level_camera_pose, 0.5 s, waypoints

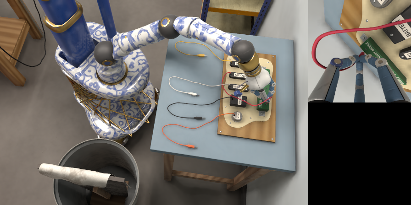R 402 1072 469, 51 79 -33, 6 35 93, 2, tips 0 -10 146, 7 4 145, -9 5 146. Base. Camera 1163, -3 92 39, 100 3 0
R600768367551579467506535593002t500500500i500500500m500500500 B500500500

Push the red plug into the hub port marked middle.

R601770367551579466506536593000t500502499i499500500m502499499
